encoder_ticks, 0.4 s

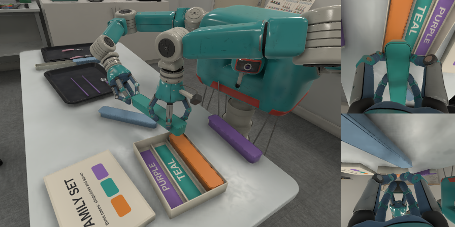R joints 61 72 -59 103 129 -52 -109, 472 -192 79, 2 78 -62, -70 45 55, 13, tips 0 -13 123, 14 0 123, 0 13 123, -13 0 123. L joints 111 25 -92 80 -69 76 117, 474 -9 100, 0 -1 -100, 72 70 -1, 56, tips 0 34 122, 35 0 122, 0 -35 123, -35 0 122. Torso joints 298. Base. Camera 825 326 455, -60 -56 -57, -71 70 6
2743,2871,1376,3222,3519,1459,809,13,0,-13,123,14,0,123,0,13,123,-13,0,123,3316,2334,1001,2953,1259,2917,3380,56,0,34,122,35,0,122,0,-35,123,-35,0,122,298,0,0,2048

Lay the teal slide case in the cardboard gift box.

2747,2866,1373,3225,3512,1464,819,14,0,-14,123,14,0,123,0,14,123,-13,0,123,3315,2335,1001,2954,1259,2916,3380,41,0,8,112,-3,2,104,4,2,106,1,2,103,298,0,0,2048
